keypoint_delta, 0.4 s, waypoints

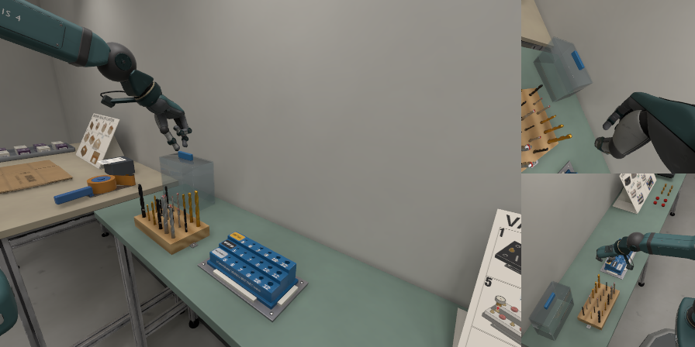R -216 154 673, 27 96 -4, 39 -7 92, 8, tips 15 30 124, 16 63 125, 6 44 74. Base. Camera 460, 1 33 94, 100 -2 0

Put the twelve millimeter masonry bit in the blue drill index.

R448572484500500497500500507t500500500i500501500m500500500 B500500500
